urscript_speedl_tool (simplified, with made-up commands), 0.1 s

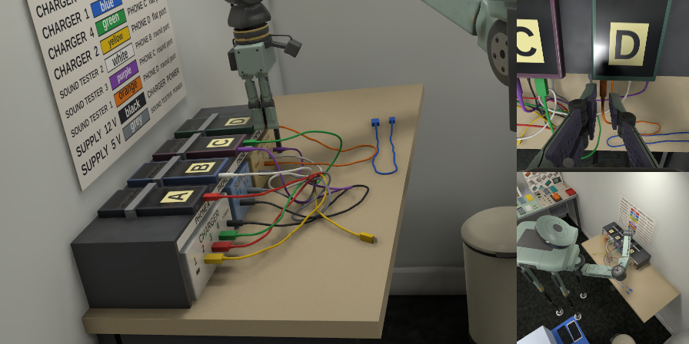R -56 422 1294, 1 100 0, 24 0 97, 16. Base. Camera 1360, -6 38 92, 99 17 0

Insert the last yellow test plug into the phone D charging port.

speedl(in_tool([-0.053, -0.040, -0.055, -0.02, 0.04, -0.42]), a=5)
rq_move(166)
set_base([-0.002, -0.002, 0.00])
